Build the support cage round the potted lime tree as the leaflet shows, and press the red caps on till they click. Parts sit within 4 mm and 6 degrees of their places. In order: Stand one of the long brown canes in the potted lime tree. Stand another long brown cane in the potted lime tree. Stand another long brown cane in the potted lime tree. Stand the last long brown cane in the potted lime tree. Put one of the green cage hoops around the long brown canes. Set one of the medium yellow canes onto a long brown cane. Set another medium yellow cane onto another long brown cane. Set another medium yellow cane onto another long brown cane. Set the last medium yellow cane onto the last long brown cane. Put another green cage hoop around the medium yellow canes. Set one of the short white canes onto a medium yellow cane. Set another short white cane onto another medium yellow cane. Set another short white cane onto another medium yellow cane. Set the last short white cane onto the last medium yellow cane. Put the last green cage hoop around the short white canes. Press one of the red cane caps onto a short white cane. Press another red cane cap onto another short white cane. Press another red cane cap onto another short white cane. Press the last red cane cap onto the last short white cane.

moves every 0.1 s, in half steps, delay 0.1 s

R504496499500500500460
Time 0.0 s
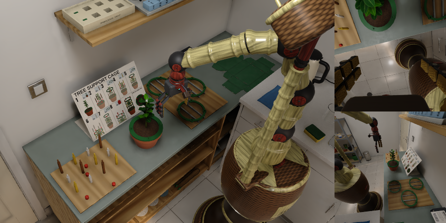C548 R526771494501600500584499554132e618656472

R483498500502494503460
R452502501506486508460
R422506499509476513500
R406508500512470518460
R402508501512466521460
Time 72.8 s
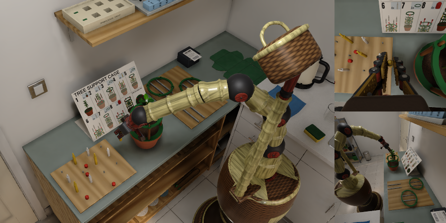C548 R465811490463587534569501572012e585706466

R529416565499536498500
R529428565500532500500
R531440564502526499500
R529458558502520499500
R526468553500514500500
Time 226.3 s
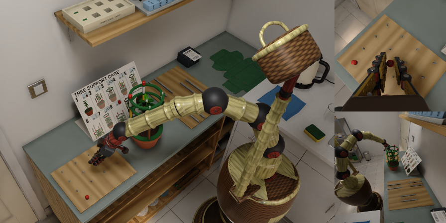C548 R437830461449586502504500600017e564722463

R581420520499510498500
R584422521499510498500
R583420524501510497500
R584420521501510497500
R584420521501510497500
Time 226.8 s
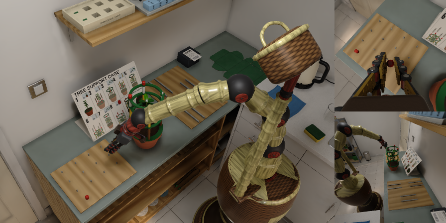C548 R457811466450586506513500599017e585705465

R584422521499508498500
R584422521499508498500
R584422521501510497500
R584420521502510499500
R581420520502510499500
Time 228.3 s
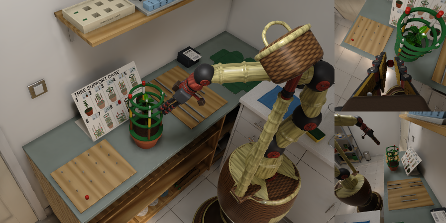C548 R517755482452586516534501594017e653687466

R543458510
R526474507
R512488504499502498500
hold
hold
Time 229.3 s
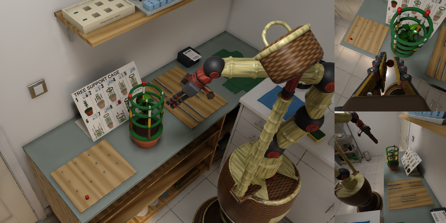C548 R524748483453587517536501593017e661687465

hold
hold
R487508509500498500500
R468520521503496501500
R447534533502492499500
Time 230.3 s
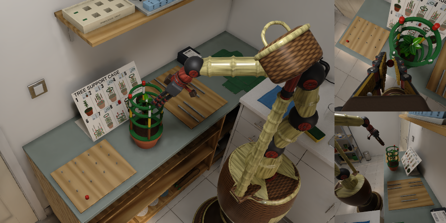C548 R506760494453587513527500596017e644686466

R467520522
R477516516
R488506508
hold
hold
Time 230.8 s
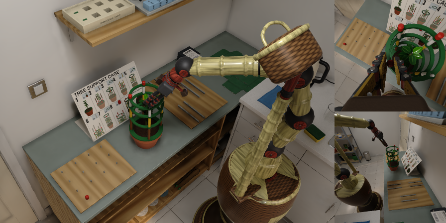C548 R499765499452587513526500597017e634687468

hold
hold
hold
R502498499
R500498500
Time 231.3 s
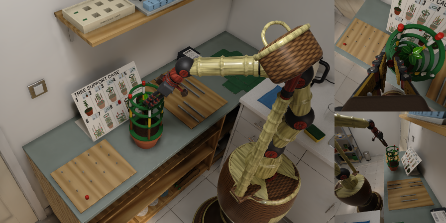C548 R499765498452587513526500597017e634687468

hold
hold
R504496499
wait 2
R504498499
R507500500
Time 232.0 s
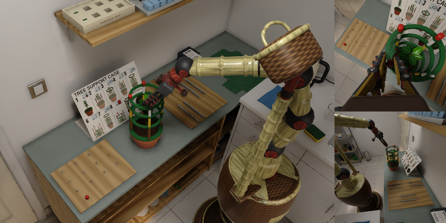C548 R499765499452587513526500597017e634687468

R509502499
R509504499
R504506499
R503508501
R503508501
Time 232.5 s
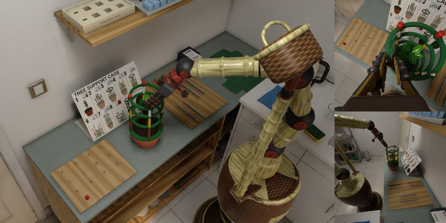C548 R500767499452587513526500597017e634687468

R504506499
R503504498
R503504498
R504506499
hold
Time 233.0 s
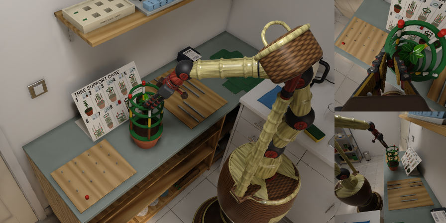C548 R499769498452587513526500597017e634687468

R503500501
hold
hold
hold
R504506499
R504512499
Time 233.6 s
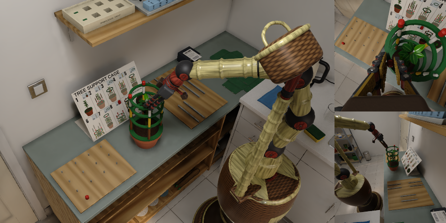C548 R499769499452587513526500597017e634687468

R504516499
R503520501
R503522501
R503522501
hold
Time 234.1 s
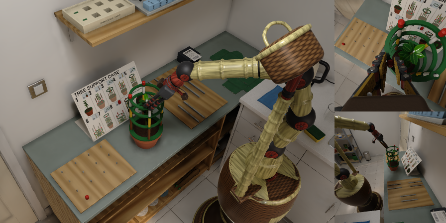C548 R499770499450586513526500597017e634687468

hold
R504514499
R504506499
R503502501
R504498499
hold
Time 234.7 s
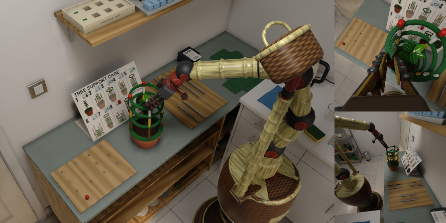C548 R499770499451586513526500597017e633687468

hold
R504498499
hold
hold
R504498499500500500515
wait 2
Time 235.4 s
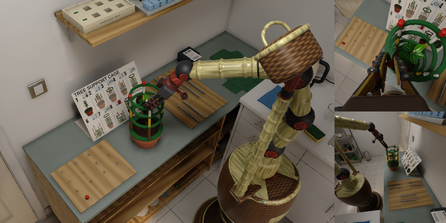C548 R499770499452587513526500597017e634687468

hold
hold
hold
R502496499
hold
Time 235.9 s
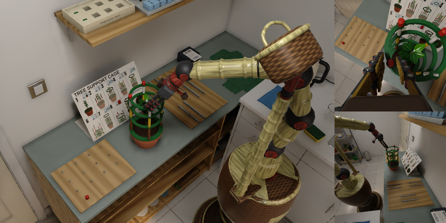C548 R500770499452587513526500597032e634687468

hold
hold
R524486493
R542480487
R543482474501498502500
R526496461500496500500
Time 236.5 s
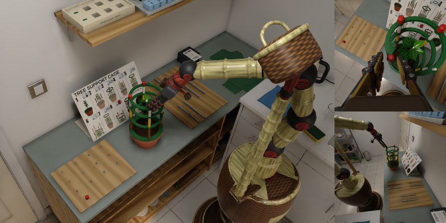C548 R504768497451586513526500597032e638687467

R500518442500494500500
R478536431499492498500
R457554425499490498500
R442560428500488500500
R435566433500486500500
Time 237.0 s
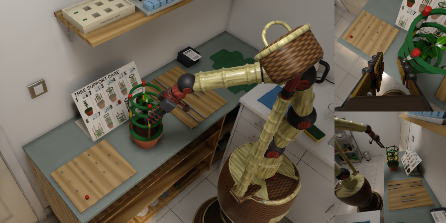C548 R500776482451587510520499598032e636687467

R432566435498486501500
R432568438498488501500
R430566439499488503500
R430568439499488503500
R430568439499486503500
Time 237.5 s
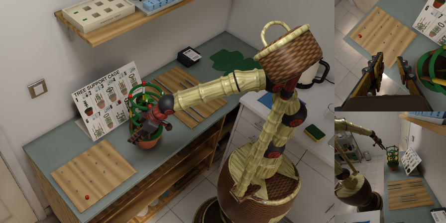C548 R482794466451587505509499600032e615692466

R429568441499486503500
R431568440499488503500
R431568440497488502500
R431568440497488502500
R429568441499486503500
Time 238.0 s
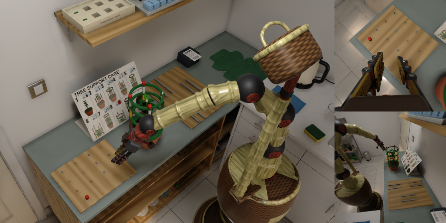C548 R463812451451587500499500600032e593701461

R431568440499486503500
R432566438499488503500
R434564441499490503500
R440558444499490503500
R448552451499492503500
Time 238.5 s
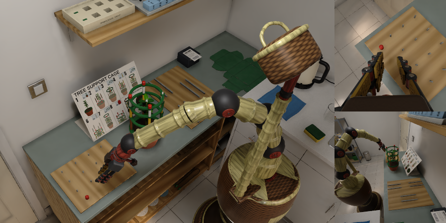C548 R446831436451587495489499599032e572716455

R456540460499494503500
R466532467
R481516479
hold
hold
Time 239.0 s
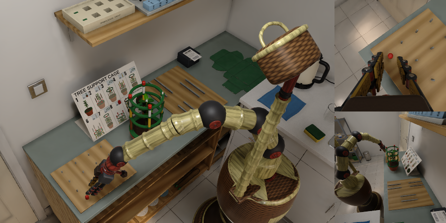C548 R436840427451587493485499599032e561727450

R504494502498498501500
hold
hold
hold
R489516498
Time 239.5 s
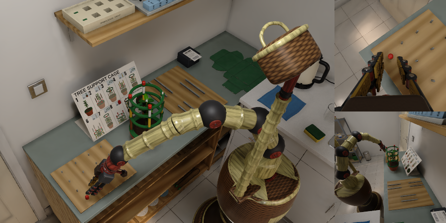C548 R436840427451587492484500599032e561727451

R475536495
R469554497
R471550496
R484542498
R493536497
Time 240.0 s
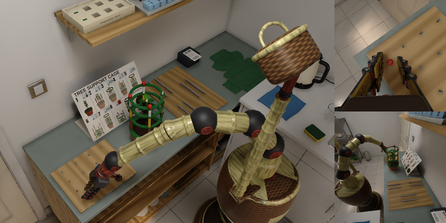C548 R430851427451587492484500599032e555735450

R500528500
R502524499
hold
R502500499
hold
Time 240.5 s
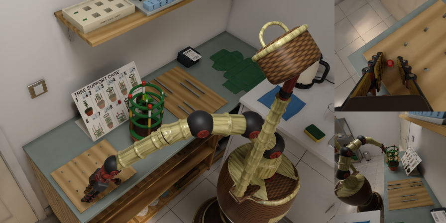C548 R429857427451587492484500599032e552740449

hold
R502496499500502500468
hold
hold
hold
hold
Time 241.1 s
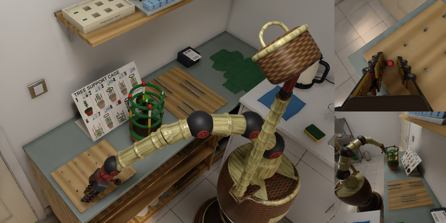C548 R429857426451587493485500599028e552741449

hold
hold
hold
hold
hold
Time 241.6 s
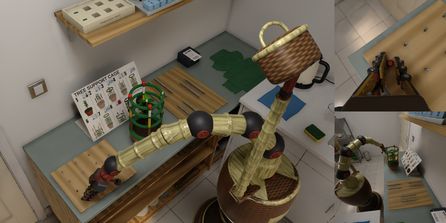C548 R429857426451587493485500599017e552741449

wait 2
R504472499
R506448501
R510422508
R519416518500504500500
R531408532500508500500
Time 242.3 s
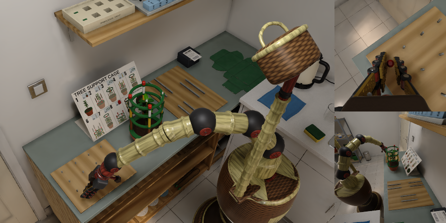C548 R429849427450587493485500599016e554736450

R541406543500510500500
R549406551502512499500
R552410556502514499500
R555414560501514497500
R556418561501514497500
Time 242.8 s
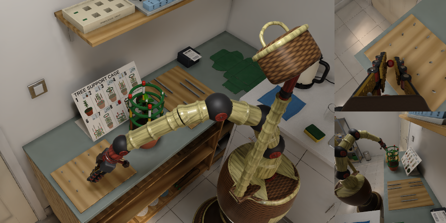C548 R439827438449586497494500600016e568719455

R556418561502512499500
R557418563502512499500
R560420564501514497500
R558420565499514498500
R556422566500514500500
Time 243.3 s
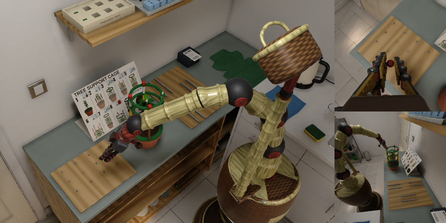C548 R453807453450586502505500600016e585705461

R557422567502512499500
R558422569502514499500
R556422569502514499500
R556424569501514497500
R555424571501514497500
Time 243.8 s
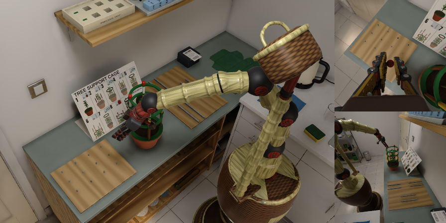C548 R467788470450586508516500599016e602695466

R553424572502512499500
R555426574502512499500
R557430575502514499500
R560434578500514500500
R563444583502514499500
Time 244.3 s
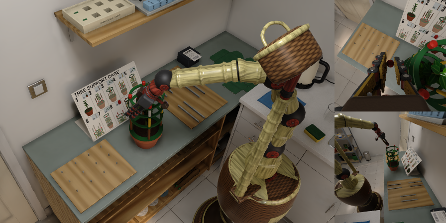C548 R480771488451586513527500596016e617689469

R567456585502514499500
R573472584502514499500
R578484580502514499500
R577498571502512499500
R573504562501510497500
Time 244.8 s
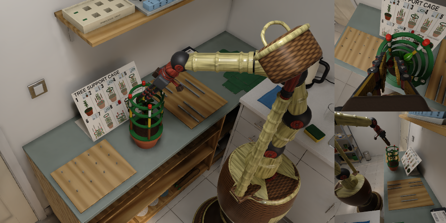C548 R497762509453586519537500593016e631687469

R562510550501508497500
R554510541502506499500
R543510531
R534506523500502500500
R521502513500502500500
